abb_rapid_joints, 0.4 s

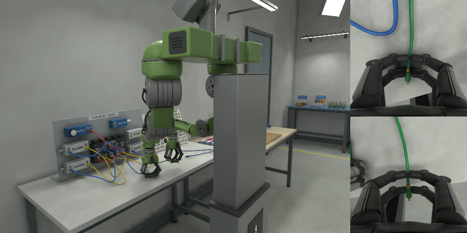R joints 14 -23 82 34 37 -114 122, 474 -298 55, 0 -1 -100, -16 -99 1, 0, tips 19 -9 132, 18 7 131, -18 11 129, -18 -12 130. L joints -38 35 25 17 28 -93 127, 519 -139 -2, -1 0 -100, -47 -88 0, 0, tips 19 9 130, 18 -6 130, -18 -12 129, -18 11 129. Torso joints 803. Base. Camera -472 783 578, 64 -75 -16, -76 -65 -2
T_ROB_R: MoveAbsJ [13.9,-22.9,81.7,34.1,37.0,-113.7,122.5], vmax, fine, tool0;
T_ROB_R: g_MoveTo 0.0;
T_ROB_R: Set_thumb [18.6,-8.7,131.5];
T_ROB_R: Set_index [18.4,6.8,131.5];
T_ROB_R: Set_middle [-18.4,10.6,129.4];
T_ROB_R: Set_ring [-18.4,-11.5,129.6];
T_ROB_L: MoveAbsJ [-37.5,35.4,25.3,16.8,27.9,-92.8,127.3], vmax, fine, tool0;
T_ROB_L: g_MoveTo 0.0;
T_ROB_L: Set_thumb [19.1,8.7,130.2];
T_ROB_L: Set_index [18.4,-6.4,130.2];
T_ROB_L: Set_middle [-18.4,-11.5,128.8];
T_ROB_L: Set_ring [-18.4,10.5,129.0];
Set_torso [803.1];
Set_base [0.0,0.0,0.0];

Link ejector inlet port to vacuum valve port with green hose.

T_ROB_R: MoveAbsJ [13.9,-22.9,81.7,34.2,37.0,-113.7,122.5], vmax, fine, tool0;
T_ROB_R: Set_thumb [18.5,13.4,112.7];
T_ROB_R: Set_index [18.4,-24.9,101.8];
T_ROB_R: Set_middle [-18.4,-18.2,105.6];
T_ROB_R: Set_ring [-18.4,18.1,105.3];
T_ROB_L: MoveAbsJ [-37.5,31.0,34.0,17.2,30.5,-99.0,129.9], vmax, fine, tool0;
T_ROB_L: Set_thumb [18.8,-11.7,113.3];
T_ROB_L: Set_index [18.4,23.6,103.3];
T_ROB_L: Set_middle [-18.4,16.9,106.6];
T_ROB_L: Set_ring [-18.4,-18.0,105.9];
